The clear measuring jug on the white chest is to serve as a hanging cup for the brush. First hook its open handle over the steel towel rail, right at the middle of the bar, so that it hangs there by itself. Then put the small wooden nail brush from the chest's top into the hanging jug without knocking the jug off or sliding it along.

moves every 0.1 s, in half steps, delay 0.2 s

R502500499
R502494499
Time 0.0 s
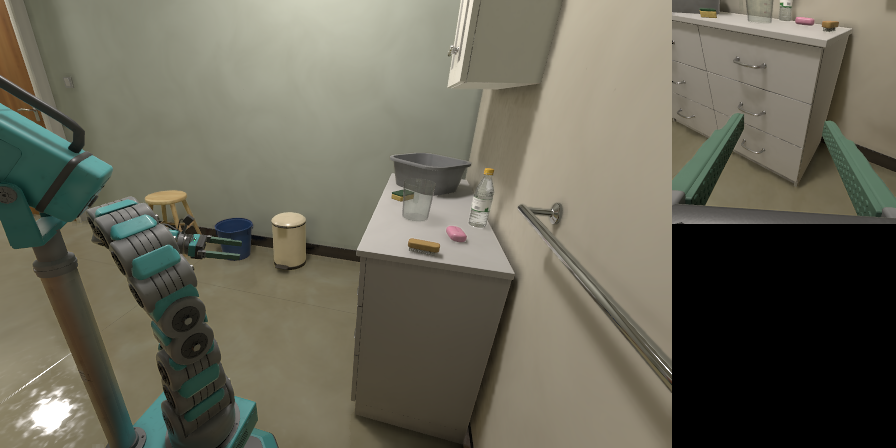C523 R428621466595521521521502402080e381571407

R502482499e498482501
R502466499e497464503
R502454499e498454501
R500446500e501454498
R500450500e501456498
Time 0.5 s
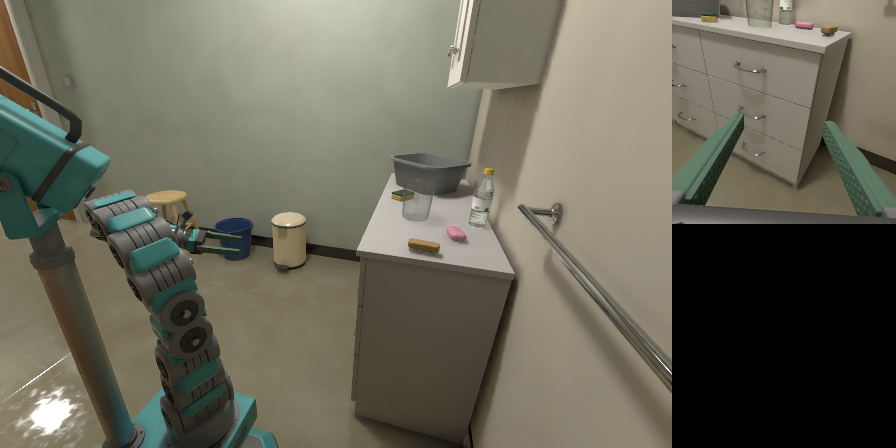C523 R428616466595521521521502402080e381567407

R502456499e500458500
R502458499e498458501
R502460499e496460501
R502472499e493466504
hold
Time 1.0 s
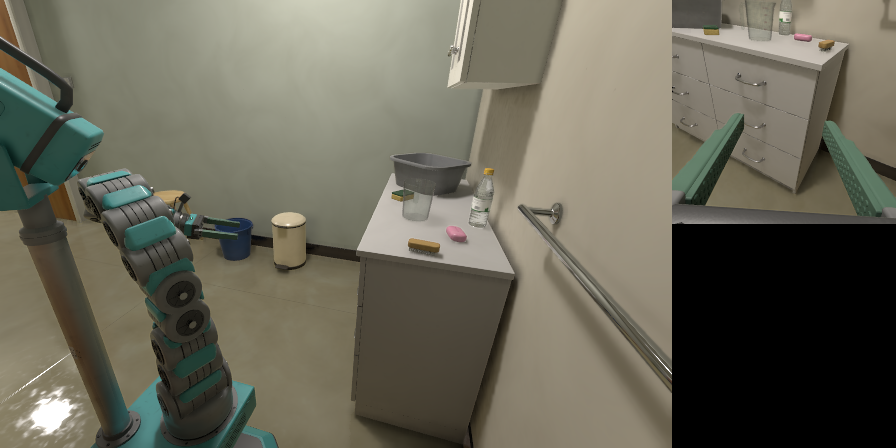C523 R428603467595521521521501402080e382555407

hold
hold
hold
hold
R516492504e500500494
R532486509e512496492
